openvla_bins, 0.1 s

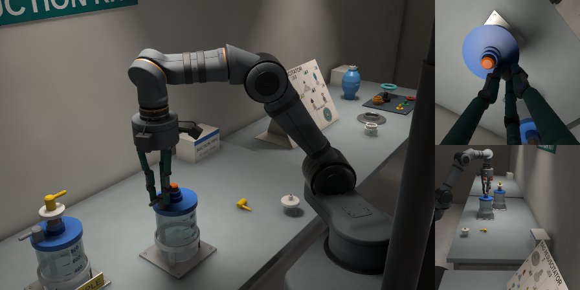R -131 118 1029, 2 91 42, 70 29 -65, 22. Camera 740, -2 -91 -42

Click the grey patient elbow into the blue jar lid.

128 129 128 128 128 128 1
